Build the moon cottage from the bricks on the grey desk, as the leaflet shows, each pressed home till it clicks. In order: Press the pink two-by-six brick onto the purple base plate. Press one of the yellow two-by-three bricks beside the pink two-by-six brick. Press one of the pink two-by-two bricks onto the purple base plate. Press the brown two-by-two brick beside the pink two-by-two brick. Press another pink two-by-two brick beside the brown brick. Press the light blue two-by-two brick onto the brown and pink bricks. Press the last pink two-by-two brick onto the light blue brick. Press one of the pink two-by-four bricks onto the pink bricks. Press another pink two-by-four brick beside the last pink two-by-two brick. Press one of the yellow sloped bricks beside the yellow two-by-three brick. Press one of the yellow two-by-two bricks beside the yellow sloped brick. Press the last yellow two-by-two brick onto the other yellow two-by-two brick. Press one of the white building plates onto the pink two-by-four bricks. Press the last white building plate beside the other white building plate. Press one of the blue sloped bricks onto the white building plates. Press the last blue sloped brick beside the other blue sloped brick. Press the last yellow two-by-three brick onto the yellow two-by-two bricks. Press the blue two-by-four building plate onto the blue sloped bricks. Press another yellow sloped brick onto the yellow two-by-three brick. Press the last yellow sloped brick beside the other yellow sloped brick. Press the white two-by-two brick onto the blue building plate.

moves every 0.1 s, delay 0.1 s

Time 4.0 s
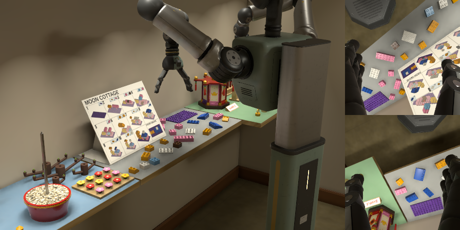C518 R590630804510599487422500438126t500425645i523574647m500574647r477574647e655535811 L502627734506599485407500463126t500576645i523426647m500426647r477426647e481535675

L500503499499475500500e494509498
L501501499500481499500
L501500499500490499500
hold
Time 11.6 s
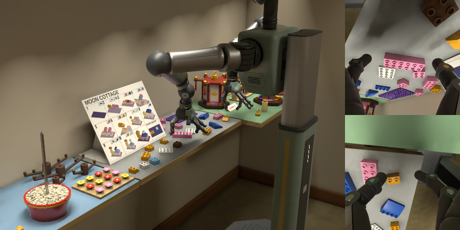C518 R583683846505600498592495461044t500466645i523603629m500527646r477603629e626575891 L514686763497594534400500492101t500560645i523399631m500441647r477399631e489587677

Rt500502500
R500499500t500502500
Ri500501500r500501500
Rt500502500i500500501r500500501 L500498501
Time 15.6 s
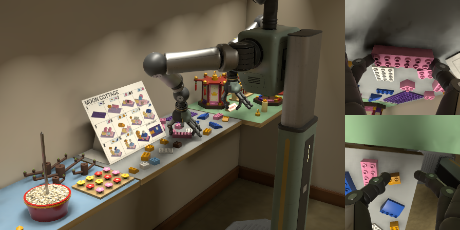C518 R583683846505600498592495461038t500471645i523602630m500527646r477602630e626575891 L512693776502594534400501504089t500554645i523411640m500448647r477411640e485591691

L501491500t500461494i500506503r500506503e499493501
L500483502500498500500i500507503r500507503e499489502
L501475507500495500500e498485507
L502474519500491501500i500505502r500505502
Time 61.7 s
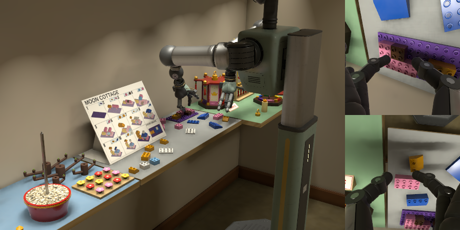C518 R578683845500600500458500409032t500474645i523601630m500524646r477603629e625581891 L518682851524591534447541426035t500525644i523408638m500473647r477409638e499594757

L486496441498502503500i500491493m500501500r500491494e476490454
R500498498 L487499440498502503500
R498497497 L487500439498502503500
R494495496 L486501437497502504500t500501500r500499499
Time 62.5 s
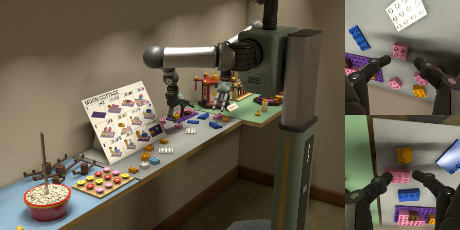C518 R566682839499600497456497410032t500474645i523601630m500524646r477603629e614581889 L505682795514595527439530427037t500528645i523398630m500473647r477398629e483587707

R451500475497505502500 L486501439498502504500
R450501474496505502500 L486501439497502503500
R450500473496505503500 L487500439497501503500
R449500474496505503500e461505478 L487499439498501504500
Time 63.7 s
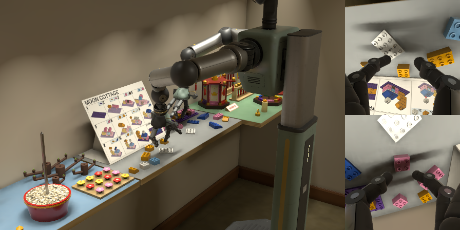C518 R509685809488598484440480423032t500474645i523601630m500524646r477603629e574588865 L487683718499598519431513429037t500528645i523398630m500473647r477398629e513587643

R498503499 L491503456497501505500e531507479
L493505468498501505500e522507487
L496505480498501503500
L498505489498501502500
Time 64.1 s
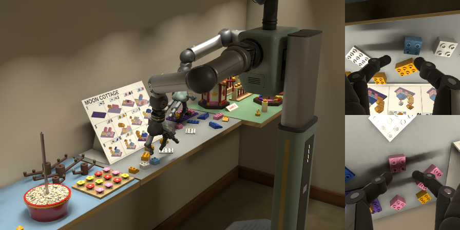C518 R508686808486598483439478424032t500474645i523601630m500524646r477603629e573590864 L483685700493598517429507430037t500528645i523398630m500473647r477398629e528590632

R501500501 L500504496499500502500
hold
hold
hold
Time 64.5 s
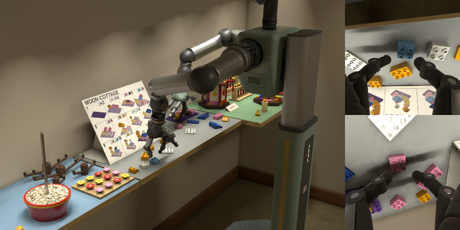C518 R508686808486598483439478424032t500474645i523601630m500524646r477603629e573590864 L482687698491598515429505430037t500528645i523398630m500473647r477398629e529590631

hold
hold
R502499501 L502498502
L502498503
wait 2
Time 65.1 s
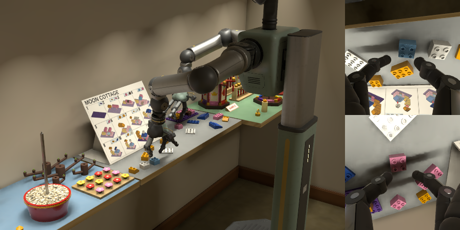C518 R508686809486598483439478424032t500474645i523601630m500524646r477603629e573590864 L483686699491598515429505430037t500528645i523398630m500473647r477398629e529590632

hold
R503502499499501501500
R505505499
R506507500500501500500
R505507499
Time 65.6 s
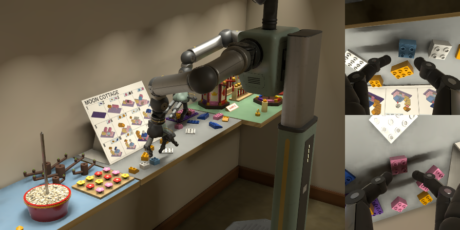C518 R509688808485597482438477425032t500474645i523601630m500524646r477603629e574592865 L483686699491598515429505430037t500528645i523398630m500473647r477398629e529590632

R503510499
R502513500
R501511500
R501507500
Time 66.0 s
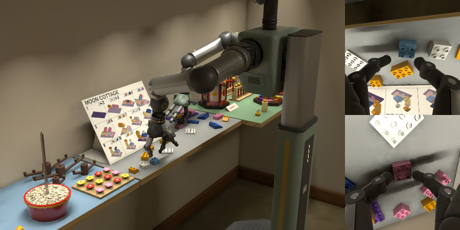C518 R510693808486597482438477425032t500474645i523601630m500524646r477603629e574594865 L483686699491598515429505430037t500528645i523398630m500473647r477398629e529590632

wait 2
L501499500
hold
Rt500502500m500499500
R501500501t500506500m500495500
Rt500509500m500492500
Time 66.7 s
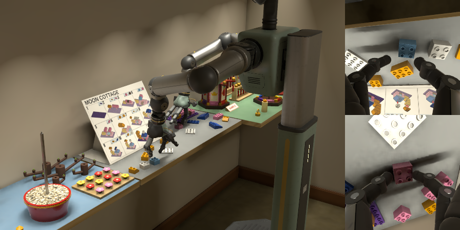C518 R510694808486597482438477425031t500475645i523601630m500524646r477603629e574596864 L482686699491598515429505430037t500528645i523398630m500473647r477398629e529590632

Rt500505500
Rt500501500m500499500
Rt500512495i500499500m500481492r500497503
Rt500524488i500497503m500465481r500494505
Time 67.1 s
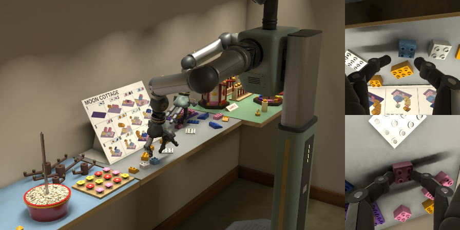C518 R510694808486597482438477425023t500479646i523601630m500519647r477603629e574596865 L483686699491598515429505430037t500528645i523398630m500473647r477398629e529590632

Rt500533481i500494505m500455469r500494505
Rt500531483i500494505r500494505
Ri500493505m500453467r500494505
Rt500527486i500494504m500452467r500494505
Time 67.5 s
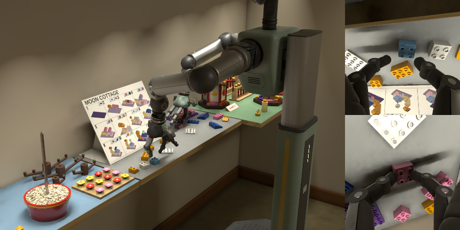C518 R510694808486597482438477425019t500484643i523596635m500520647r477597634e574596865 L482686699491598515429505430037t500528645i523398630m500473647r477398629e529590632

Ri500496503r500493505
Ri500495503
hold
Rt500526487i500497502r500497502
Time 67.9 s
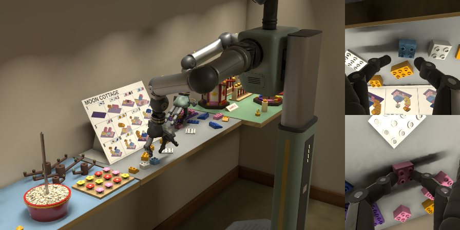C518 R510694808486597482438477425018t500484642i523590639m500520647r477590639e574596865 L482686699491598515429505430037t500528645i523398630m500473647r477398629e529590632

R502496500i500497502m500452466r500496502
R503491501500501500500e500493501
R506485505499508501500i500499501e505490507
R511482510499515502500r500497502e513493514
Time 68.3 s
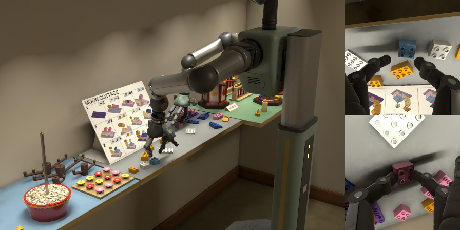C518 R510692808486597482437477426018t500484642i523586642m500520647r477586642e574594865 L482686699491598515429505430037t500528645i523398630m500473647r477398629e529590632

R521484519498523502500i500501499r500496502
R528489527498529502500i500503498
R530493534498532503500
R526495538499532503500
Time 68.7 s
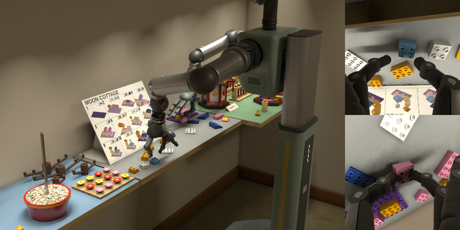C518 R518686816478597486417474450018t500484642i523585643m500520647r477582644e585593875 L482686699491598516429505430037t500528645i523398630m500473647r477398629e529591632

R517495542499532503500t500526488i500503498m500451465r500498501e531498518
R505495542499531503500
R494496541500532503500
R487498537500532503500
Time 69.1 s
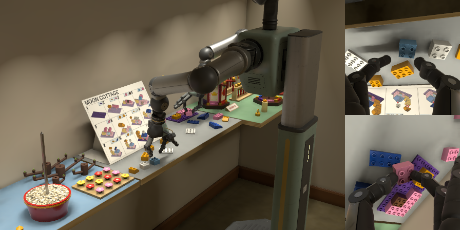C518 R524684835469595498405469495019t500484643i523586642m500520647r477580644e599593883 L483686699491598515429505430037t500528645i523398630m500473647r477398629e529591632

R487500531501531503500
R490502524501531503500
R494503514501526503500e486501493
R498504507501519502500e486500492
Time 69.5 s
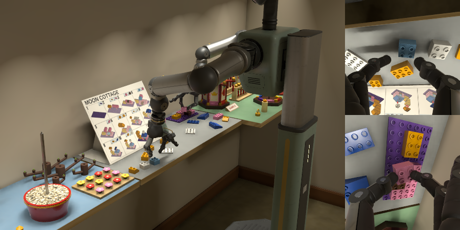C518 R518684849468594514415465539019t500484643i523586642m500520647r477579645e598595882 L482686699491598515429505430037t500528645i523398630m500473647r477398629e529591632

R500502503501510501500e491503494
hold
R501499500501500501500
hold
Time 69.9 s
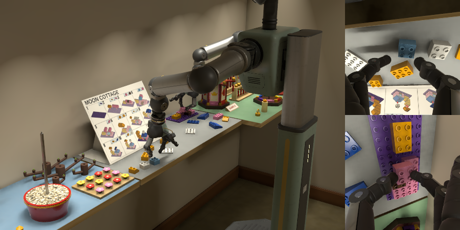C518 R518686851470593521424463554019t500484643i523586642m500520647r477579645e594596880 L482686699491598515429505430037t500528645i523398630m500473647r477398629e529590632

R501499499500500500500
Rt500525488m500451464r500499500
L501500500
R504500499 L500502499
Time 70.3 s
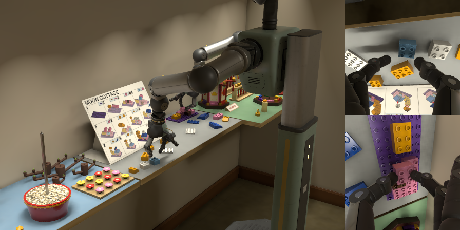C518 R518686851470593521424463553019t500484643i523586642m500520647r477579645e594596880 L482686699491598515429505430037t500528645i523398630m500473647r477398629e529590632

R507502498500501501500 L499504497
R505504498 L499505497
R503505499 L499506497501500500500
R501507500 L500509498
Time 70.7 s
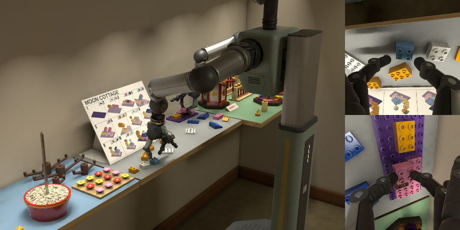C518 R519687850469593521425462554019t500484643i523586642m500520647r477578645e595596880 L482688698491598515429505430037t500528645i523398630m500473647r477398629e528590632

R501510501 L502512499
R501510502 L501510500
R501508502m500451463r500499500 L501506500500500500500
R501506501 L502503500
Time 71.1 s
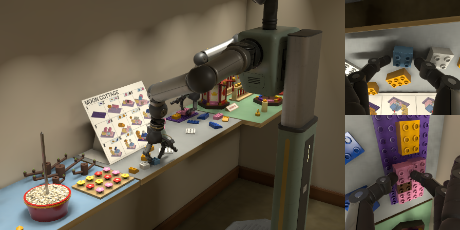C518 R519691850469593521425463554019t500484643i523586642m500520647r477578645e595599880 L481693697491598516429505430037t500528645i523398630m500473647r477398629e527590632

R502505501
R502506501
R502509501
R502512501
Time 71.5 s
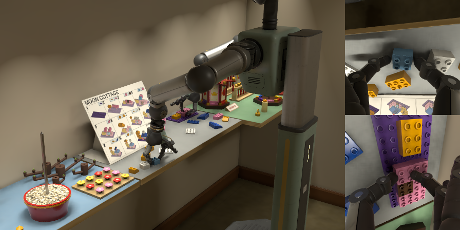C518 R519692851469592522425462554019t500484643i523586642m500520647r477577645e595600880 L482694697492598516429506430037t500528645i523398630m500473647r477398629e527590633

R502514501t500528484m500452467
R502514501499500500500
R502514501500500500500
R502514501502500501500e499505499
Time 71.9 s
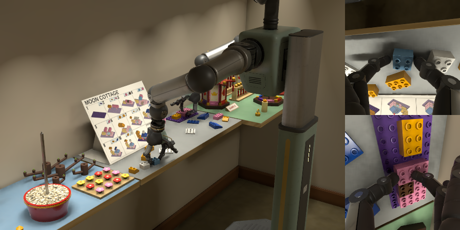C518 R519693850467592522426460554018t500486641i523586642m500522647r477577645e596601880 L482694697492598516429506430037t500528645i523398630m500473647r477398629e526590633

R501513501502500502500t500525487e499503499
R501509502500500500500e499501499
R500505502498500497500e498501499
R500504502
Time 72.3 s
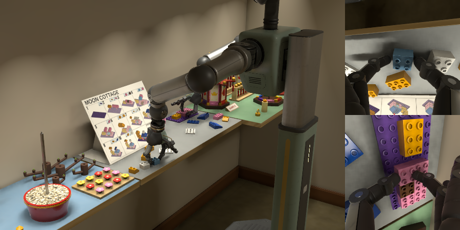C518 R519693850463589525428455553017t500488640i523586642m500523647r477577645e596601880 L482694697492598516429506430037t500528645i523398630m500473647r477398629e526590633

hold
R501505502499500498500
hold
hold
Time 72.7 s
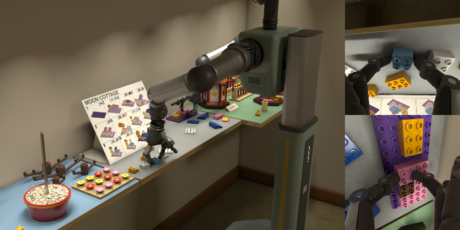C518 R519693850465590524427457553018t500487641i523586642m500522647r477577645e596600880 L482694697492598516429506430037t500528645i523398630m500473647r477398629e527590633

R501502502
R501499502
R502498502499500500500
R502498502499500502500
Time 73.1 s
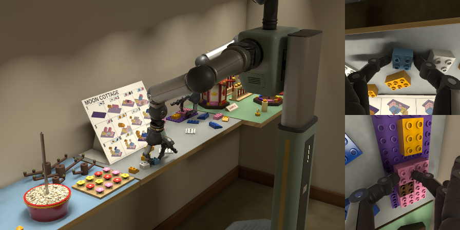C518 R519693851466591524426458553018t500487641i523586642m500522647r477577645e596600880 L481694697492598516429506430037t500528645i523398630m500473647r477398629e527590633

hold
R502498500
hold
hold
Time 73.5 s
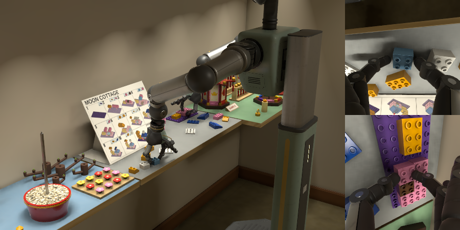C518 R519692851464590523427457554018t500487641i523586642m500522648r477577645e597600881 L482694697492598516429506430037t500528645i523398630m500473647r477398629e527590633

R501501500501500502500
R502503499502501503500
R502506500502501503500
R502508500
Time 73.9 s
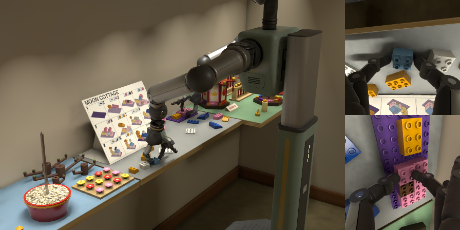C518 R519693851462589525429454553017t500488641i523586642m500522648r477577645e598601881 L481694697492598516429506430037t500528645i523398630m500473647r477398629e527590633

R501510500
R501511501
R501511501500500500500
R501511501500500500500
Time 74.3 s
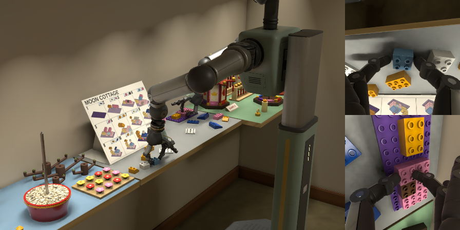C518 R519694851460588527430452553017t500488641i523586642m500523648r477577645e598602881 L482694697492598516429506430037t500528645i523398630m500473647r477398629e527590633

R501511501501500501500
R501510501502500502500 L500499501
R501506501500500500500
R500502501498500498500
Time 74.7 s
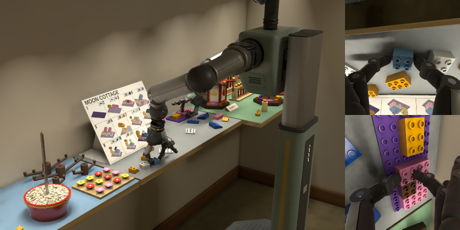C518 R520695851456585529432448551017t500490640i523586642m500524648r477577645e599604881 L482694697492598516429506430037t500528645i523398630m500473647r477398629e527590633

R500501502498500497500
hold
R501502501
hold
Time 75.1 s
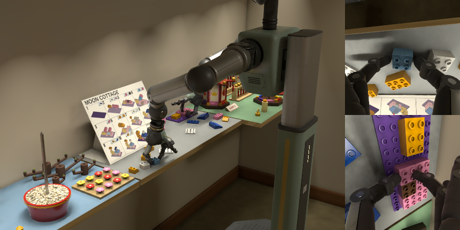C518 R519694851458586528431450552017t500489640i523586642m500523648r477577645e599603881 L481694697492598516429506430037t500528645i523398630m500473647r477398629e527590633

Rt500517492m500458478 Lt500498500m500503500
R501501501t500506498i500501500m500484495 Lt500495500m500506500
R501500501t500499500m500501500
Lt500495500m500506500
R501500501t500499500m500501500 L501499501t500498500m500501500
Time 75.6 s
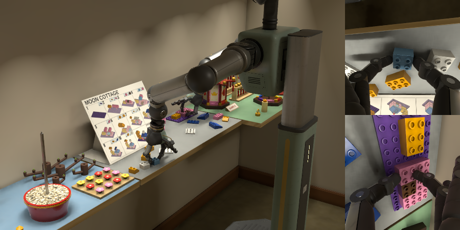C518 R519694851458587528431450552018t500488641i523586642m500524648r477577645e599603881 L481694697492598516429506430031t500525645i523398630m500477647r477398629e527590633

R501498501t500499500i500499501 Lt500488496i500502501m500520492r500502502
R501496501t500496501i500501500m500502500r500502499 L501498500t500476490i500505504m500537481r500506505
R501493500t500495500m500503499 L501493500t500467483i500506505m500547469
R502491500500499500500e499491502 L502487502i500506505r500506505
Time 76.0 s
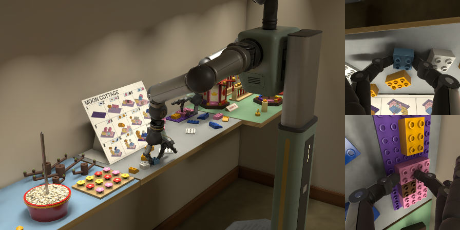C518 R519694851459587528431450552022t500487641i523587641m500526648r477577645e599603881 L481694697492598516429506430026t500524645i523400631m500480646r477399631e527590633

R504488500499493499500t500494502i500507495m500500499r500510495e508490506 L504483512t500467483i500506505m500546470r500506505
R508486500498486498500t500493503i500509493m500498500r500513493e519488511 L507482524500499500500t500468484i500507505r500507505
R517487499497479496500t500493503i500514490m500497499r500517490 L511486541i500507504r500507505
R526491498498473494500t500494502r500512492 L515491552499498500500i500507504r500506504
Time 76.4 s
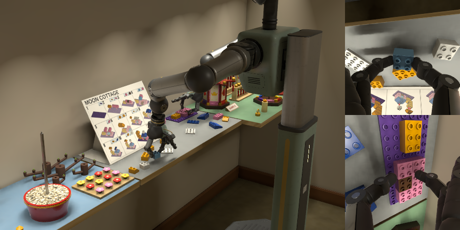C518 R521689851457588522424452545029t500481642i523589640m500528647r477585641e603598884 L483687703492598517429506430025t500522644i523407637m500480646r477406637e526590633

R531494497498470493500t500496502i500510492r500510493 L517494560i500507504r500506504
R532496496498471493500t500497501i500504496m500499500r500508494 L517496562500499500500i500507504r500505503e448491549
R532496496499471494500i500504497 L517496562500498500500i500507504
R533497496500471494500i500504496 L516495561i500506503
